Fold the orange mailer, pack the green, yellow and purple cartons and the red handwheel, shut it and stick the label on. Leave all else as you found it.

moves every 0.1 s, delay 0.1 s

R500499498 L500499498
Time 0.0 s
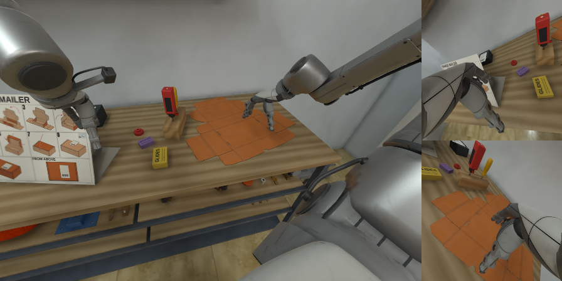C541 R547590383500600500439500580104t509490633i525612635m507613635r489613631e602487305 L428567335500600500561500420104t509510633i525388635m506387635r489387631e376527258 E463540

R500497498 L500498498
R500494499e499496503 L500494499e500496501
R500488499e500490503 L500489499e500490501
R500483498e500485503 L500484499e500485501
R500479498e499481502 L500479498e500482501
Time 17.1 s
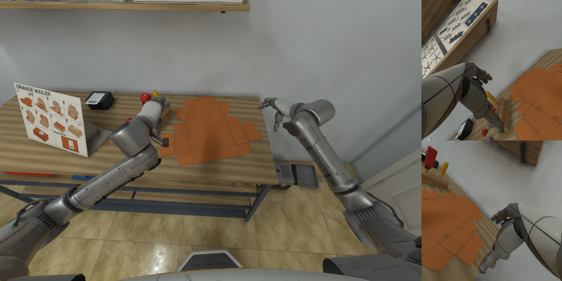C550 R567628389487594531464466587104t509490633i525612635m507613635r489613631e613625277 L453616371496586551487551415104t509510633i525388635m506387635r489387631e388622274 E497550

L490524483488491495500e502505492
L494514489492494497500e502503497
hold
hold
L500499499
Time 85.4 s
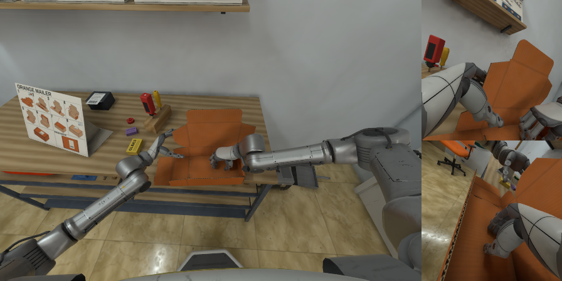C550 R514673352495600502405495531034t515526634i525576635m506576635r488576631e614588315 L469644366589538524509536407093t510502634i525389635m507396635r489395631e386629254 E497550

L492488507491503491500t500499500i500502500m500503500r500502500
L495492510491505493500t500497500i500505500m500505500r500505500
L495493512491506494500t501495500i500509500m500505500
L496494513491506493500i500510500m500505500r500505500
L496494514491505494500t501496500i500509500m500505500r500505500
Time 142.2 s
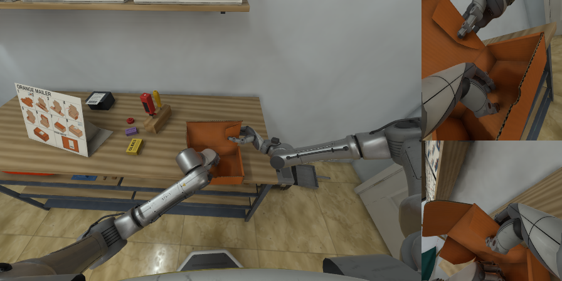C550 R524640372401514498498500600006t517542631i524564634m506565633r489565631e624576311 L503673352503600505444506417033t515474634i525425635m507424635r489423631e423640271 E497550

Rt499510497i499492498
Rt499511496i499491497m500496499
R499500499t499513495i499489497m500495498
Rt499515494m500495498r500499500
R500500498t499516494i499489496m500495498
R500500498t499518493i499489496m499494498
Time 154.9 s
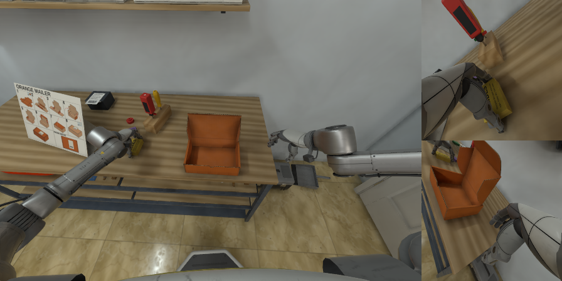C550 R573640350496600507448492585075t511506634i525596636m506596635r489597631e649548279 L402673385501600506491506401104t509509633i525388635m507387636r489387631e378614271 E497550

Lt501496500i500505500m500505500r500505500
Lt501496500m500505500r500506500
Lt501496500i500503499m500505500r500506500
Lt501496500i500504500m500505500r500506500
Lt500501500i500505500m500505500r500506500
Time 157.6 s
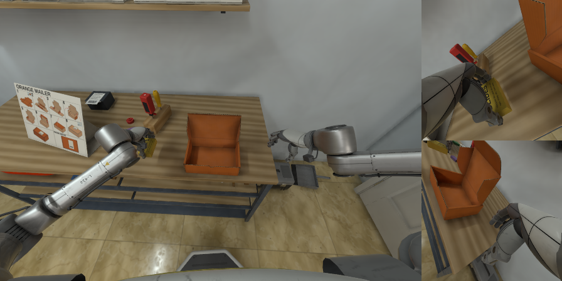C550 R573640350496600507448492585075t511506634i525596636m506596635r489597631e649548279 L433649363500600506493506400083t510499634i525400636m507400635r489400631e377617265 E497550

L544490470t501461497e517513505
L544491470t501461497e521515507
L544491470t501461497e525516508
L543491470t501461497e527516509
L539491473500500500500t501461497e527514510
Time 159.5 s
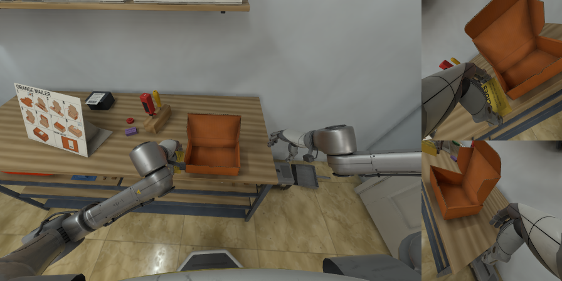C550 R573640350496600507448492585075t511506634i525596636m506596635r489597631e649548279 L467642340500600505493505400083t510499634i525401636m507400635r489400631e397630270 E497550

L538502506t500461497
L544504508t500461497
L542505516t500461497e535501524
L533507524t500461497
L516509535t500461497
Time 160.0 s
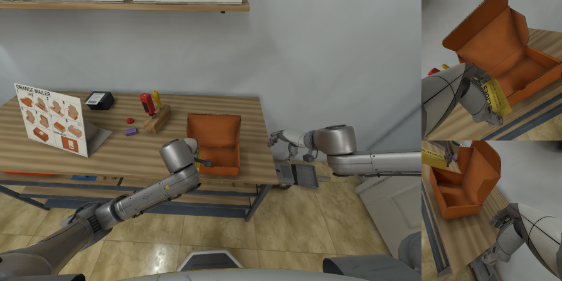C550 R573640350496600507448492585075t511506634i525596636m506596635r489597631e649548279 L488645347500600505493505400083t510499634i525401636m507400635r489400631e416632282 E497550

L500513541t500461497
L493522537t500461497
L494531528t500461497r500507501
L496536516t500461497e498502497
L497535508t500461497
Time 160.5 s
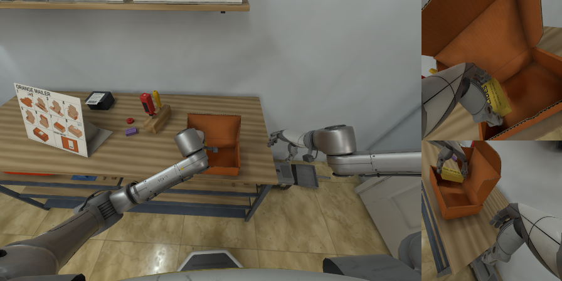C550 R573640350496600507448492585075t511506634i525596636m506596635r489597631e649548279 L490655364500600504493504400083t510499634i525401636m507400635r489400631e419630286 E497550

L497528503t500461497r500506500
L498522500t500461497
L498519499t500461497
L498517499t500461497
L499510499t500461497i498521500
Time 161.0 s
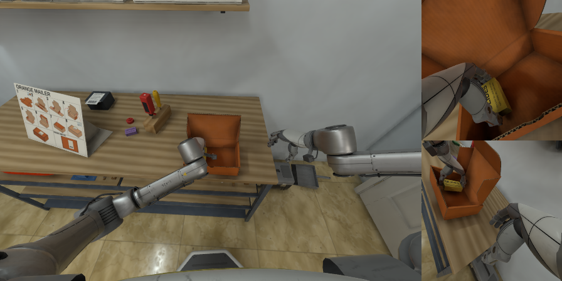C550 R573640350496600507448492585075t511506634i525596636m506596635r489597631e649548279 L490670366500600505493505400083t510499634i525401636m507400635r489400631e419633283 E497550

Lt500461497
Lt500461497
Lt500461497
Lt499471499i499516500m500508500r500505500
Lt499490500i500505500m500503500r500502500
Lt500501500i500499500m500499500r500499500
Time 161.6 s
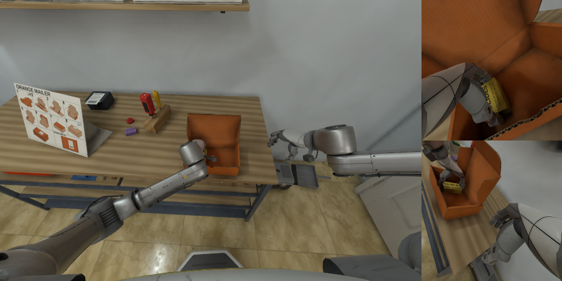C550 R573640350496600507448492585075t511506634i525596636m506596635r489597631e649548279 L490672366500600505493505400083t510500634i525400636m507400635r489400631e419633282 E497550

hold
Li500499500m500499500r500499500
Lt500499500i500499500m500499500r500499500
Lt500501500i500497500m500497500r500497500
Lt499505500i500496501m500492500r500493500
Lt499506500i500494500m500493500r500493500
Lt500503500m500496500
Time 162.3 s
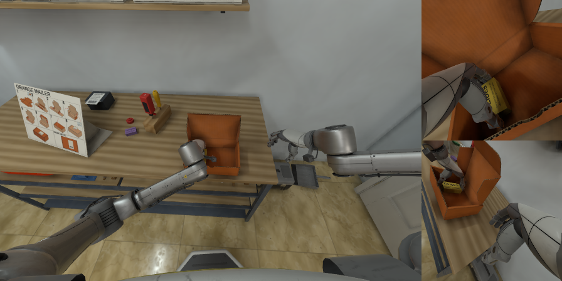C550 R573640350496600507448492585075t511506634i525596636m506596635r489597631e649548279 L490672366500600505493505400097t509506633i525394636m507393635r489393631e419633282 E497550

hold
Lt500499500
L499499499
hold
L499497499
L499485499
L499470499e496492510
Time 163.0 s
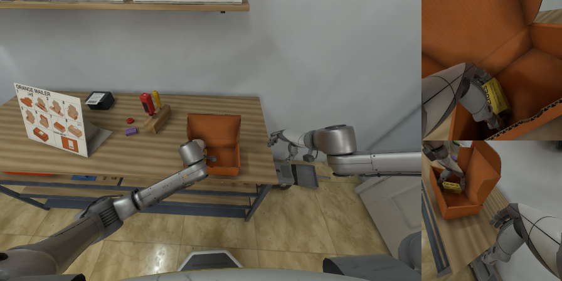C550 R573640350496600507448492585075t511506634i525596636m506596635r489597631e649548279 L490670366500600505493505400100t509507633i525391636m507391635r489390631e419633283 E497550

L499459496e496490513
L499455490e497492512
L500458478
L502463466
L503473455
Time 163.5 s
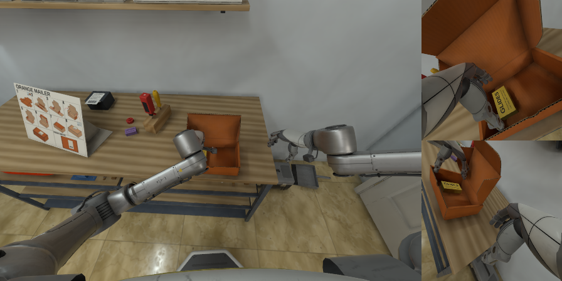C550 R573640350496600507448492585075t511506634i525596636m506596635r489597631e649548278 L490651360501600506493506400100t509507633i525391636m507391635r489390631e417630286 E497550

L501481451t500497500i500502500m500502500r500502500e499508486
L483489461t501494500i500505500m500505500r500505500e484504483
L463495476t501491500i500508500m500509500r500508500
L449501489t501494500i500509500m500510500r500510500
L444503497t501494500i500504500m500505500r499505500
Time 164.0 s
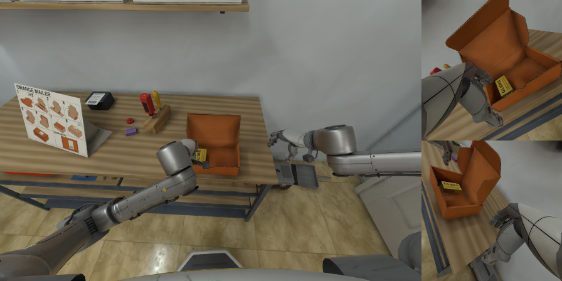C550 R573640350496600507448492585075t511506634i525596636m506596635r489597631e649548279 L478644342501600506493506400083t511499634i525400636m507400635r489399631e405633274 E497550

L444503502t501496500i500504500m500504500r499504500e453486478
L445503505t500492501r500505500
L447503511500499500500t500498500i500500499m500501500r500501500
L449503518500497500500t501496500i500502500m500504500r500503500
L453503527500495500500t501497500i500505500m500505500r500505500
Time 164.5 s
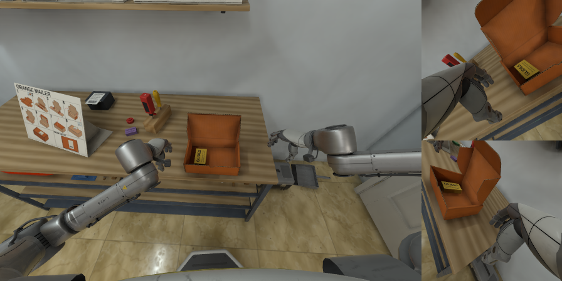C550 R573640350496600507448492585075t511506634i525596636m506596635r489597631e649548279 L450646347501600505494505400073t512492634i525403635m507404635r489404631e384624263 E497550

L458503534501494501500t501496500i500506500m500505500r500505500
L460503537501493501500i500505500m500504500r500504500e490487510
L461503538501493500500t501489500i500505500m500503500e493487513
L461503538501493500500t500499500i500501500m500501500r500501500
L461502538501493500500m500501500
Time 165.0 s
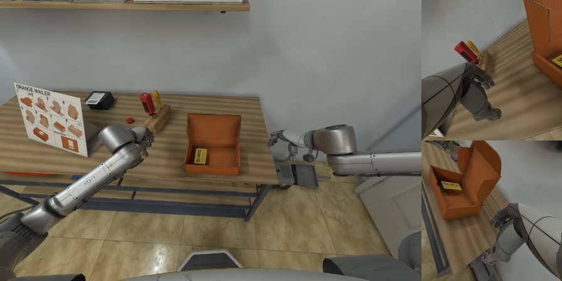C550 R573640350496600507448492585075t511506634i525596636m506596635r489597631e649548279 L428648367500600505506505400057t513483634i525411635m507410635r489410631e379617268 E497550

L461503538501493500500i500499500
L461503538501493501500
L462503538501493501500
L462503538501493500500
L462503538501493501500
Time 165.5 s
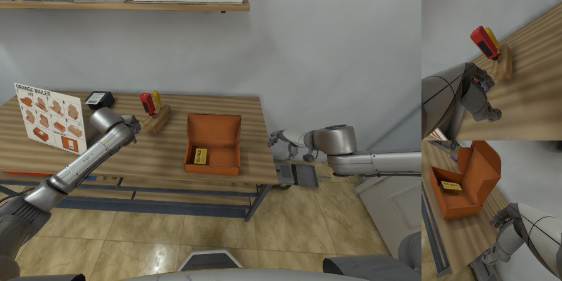C550 R573640350496600507448492585075t511506634i525596636m506596635r489597631e649548279 L407650388500600505518505402061t512488634i525410635m507411635r489410631e380612278 E497550

L462503538501493501500
L462503538501493501500
L463503538501493501500e513484531
L466502534501494501500
L472501528501495501500
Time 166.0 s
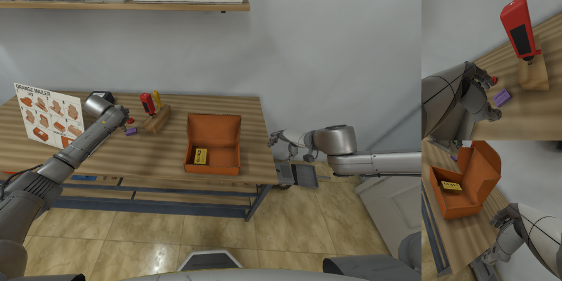C550 R573640350496600507448492585075t511506634i525596636m506596635r489597631e650548278 L389652406499600504529504404061t512488634i525410635m507411635r489410631e384606290 E497550

L484500516
L495499504502499501500
L500499499
hold
hold
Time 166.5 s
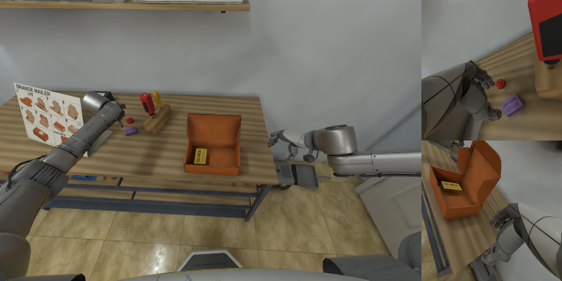C550 R573640350496600507448492585075t511506634i525596636m506596635r489597631e650548278 L383652412498600506532506406061t512488634i525410635m507411635r489410631e388603296 E497550

hold
hold
hold
hold
hold
L504511500500498500500
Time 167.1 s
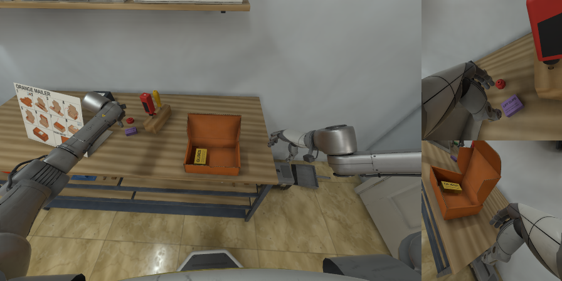C550 R573640350496600507448492585075t511506634i525596636m506596635r489597631e650548278 L383652412498600506532506406061t512488634i525410635m507411635r489410631e388603296 E497550

L508522501500496500500
L511529501500496500500
L509529501500497500500
L506526500500498500500
L502522499
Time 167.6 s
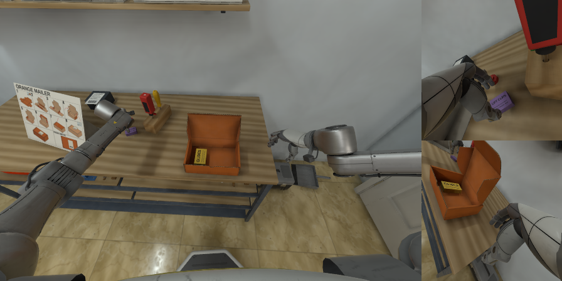C550 R573640350496600507448492585075t511506634i525596636m506596635r489597631e649548278 L387665413498600505537505407061t512488634i525410635m507411635r489410631e394607298 E497550

L500519498
L500517498
L500510498
L500503499
hold
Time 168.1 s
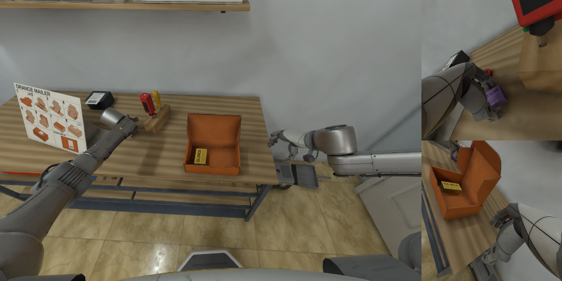C550 R573640350496600507448492585075t511506634i525596636m506596635r489597631e649548278 L387673413498600505538505408061t512488634i525410635m507411635r489410631e399610299 E497550

Lt500498500i500502500m500502500r500502500
Lt501495500i500505500m500505500r500505500
Li500505500r500505500
Lt501496500i500505500m500505500r500505500
Lt501496500i500505500m500505500r500505500
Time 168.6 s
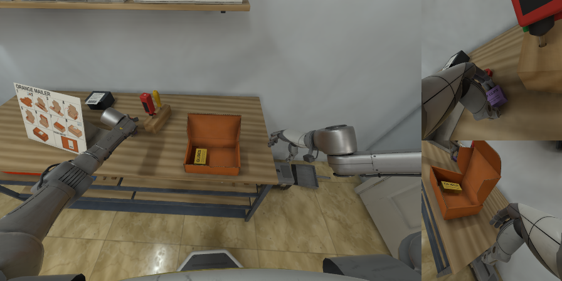C550 R573640350496600507448492585075t511506634i525596636m506596635r489597631e649548278 L387673413498600505538505408052t513484634i525415635m507415635r489415631e399610299 E497550

Li500505500m500505500r500505500
Lt501496500i500505500m500505500r500505500
Lt501496500i500505500m500505500r500505500
Li500505500m500505500r500505500
Lt501496500i500505500m500505500r500505500
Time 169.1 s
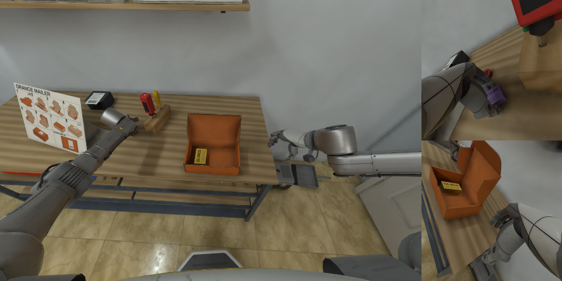C550 R573640350496600507448492585075t511506634i525596636m506596635r489597631e649548278 L387673413498600505538505408039t514478634i525423635m507423635r489423631e399610299 E497550

Lt500501500i500501500m500501500r500505500
Lt501487498i499506499m500503499r500504500
Lt502473493i499513496m499506497r500503499
Lt504463488i498518494m499509496r500505498
Lt503465489r500506498
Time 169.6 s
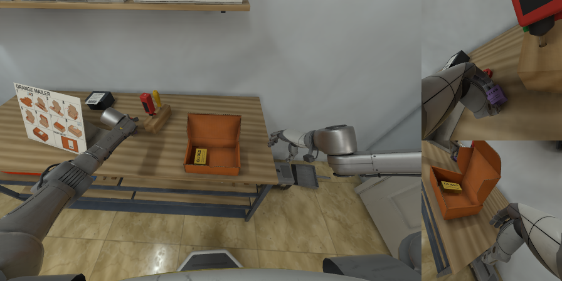C550 R573640350496600507448492585075t511506634i525596636m506596635r489597631e649548278 L387673413498600505538505408034t514476634i525426635m506426635r489426631e399610299 E497550

Lt503465488i498519494m500510497r500505499
Lt503465488
Lt503465488
Lt503465488
L500496498t503465488
L500483498t503465488
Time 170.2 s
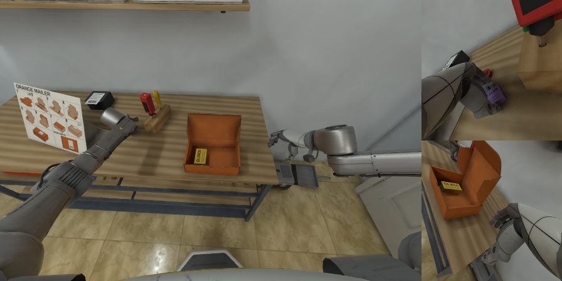C550 R573640350496600507448492585075t511506634i525596636m506596635r489597631e649548278 L387673413498600505538505408034t514476634i524426635m506426635r488426631e399610299 E497550

L500468498t503465488
L502458492t503465488e480491493
L505457482t503465488
L510466468t502465488
L514477457t502465488
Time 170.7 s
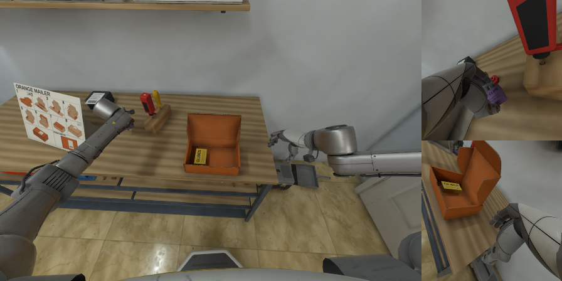C550 R573640350496600507448492585075t511506634i525596636m506596635r489597631e649548278 L388657410498600506538506408034t514476634i524426635m506426635r488426631e391608294 E497550

L516485451t502465488r500506498
L518487451t502465488
L522489452t502465488e487508471
L526490455t502465488r500505499e490507474
L532492459499504500500t502465488
